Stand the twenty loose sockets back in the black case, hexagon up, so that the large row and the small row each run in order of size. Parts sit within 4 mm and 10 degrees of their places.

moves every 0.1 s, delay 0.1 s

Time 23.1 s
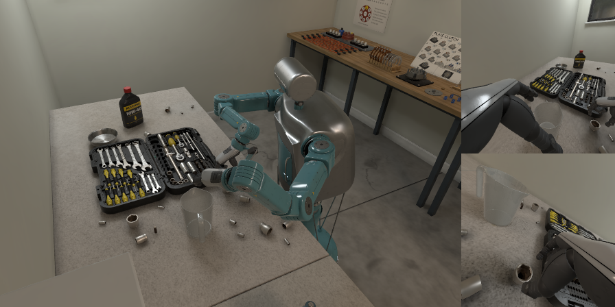C535 R497719521503599483402500481035t515512624i515581625m506543574e493675601 L492663448510579561599500483096t515512623i521394624m504394625e552678438

R500513497
R500510498e500502499
R501508499
R501505499
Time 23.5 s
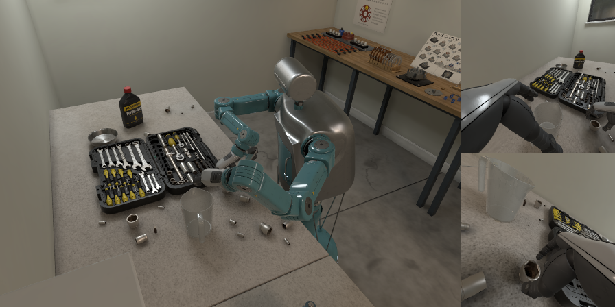C535 R497724519503598483402500481035t515512624i515581625m506543574e493677601 L492663448510579561599500483096t515512623i521394624m504394625e552678438

R500504499
R500503499
hold
hold
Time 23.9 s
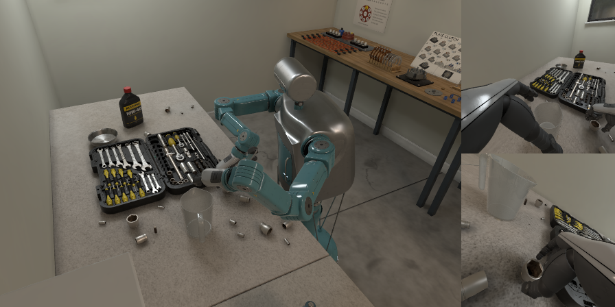C535 R497726519503598483402500481035t515512624i515581625m506543574e493678600 L492663448510579561599500483096t515512623i521394624m504394625e552678438

Rt500503500i500498500
Rt500506500i500495500
Rt500506500
Rt500505500i500495500
Rt500504500i500495500
